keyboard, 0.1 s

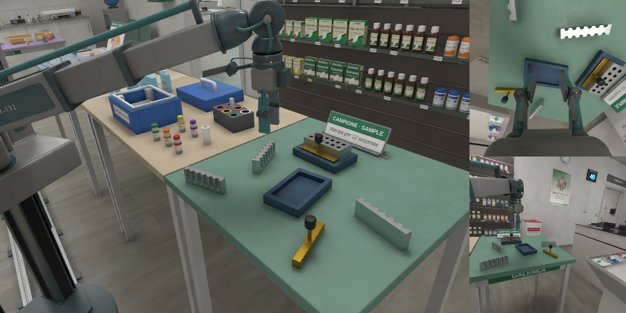R 59 305 715, 0 100 0, 48 0 88, 42. Base. Camera 1340, -3 48 88, 100 7 0

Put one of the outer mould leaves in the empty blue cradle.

> a21 f11 w1 e1
